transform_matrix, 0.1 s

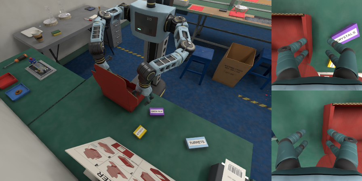R 590 -12 882, 1 7 -100, 3 100 7, 53, tips 19 -35 131, 19 34 130, -19 34 130, -19 -34 131. L 598 287 883, 0 -6 -100, 3 100 -6, 52, tips 19 34 131, 19 -34 131, -19 -34 131, -19 34 131. Base. Camera 968 498 1489, -51 -36 -78, -56 83 -1
right matrix: -0.999 0.035 0.010 0.590 0.035 0.997 0.072 -0.012 -0.008 0.072 -0.997 0.882; gripper: 0.053; thumb: 0.019 -0.035 0.131; index: 0.019 0.034 0.130; middle: -0.019 0.034 0.130; ring: -0.019 -0.034 0.131
left matrix: -1.000 0.026 0.005 0.598 0.025 0.998 -0.057 0.287 -0.006 -0.057 -0.998 0.883; gripper: 0.052; thumb: 0.019 0.034 0.131; index: 0.019 -0.034 0.131; middle: -0.019 -0.034 0.131; ring: -0.019 0.034 0.131
base: 0.000 0.000 0.000

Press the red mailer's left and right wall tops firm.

right matrix: -0.999 0.032 0.003 0.591 0.032 0.999 0.031 -0.012 -0.002 0.031 -1.000 0.881; gripper: 0.051; thumb: 0.019 -0.034 0.131; index: 0.019 0.033 0.132; middle: -0.019 0.033 0.132
left matrix: -1.000 0.030 -0.004 0.600 0.030 0.999 -0.034 0.289 0.003 -0.034 -0.999 0.899; gripper: 0.053; thumb: 0.019 0.033 0.131; index: 0.019 -0.036 0.132; middle: -0.019 -0.035 0.132
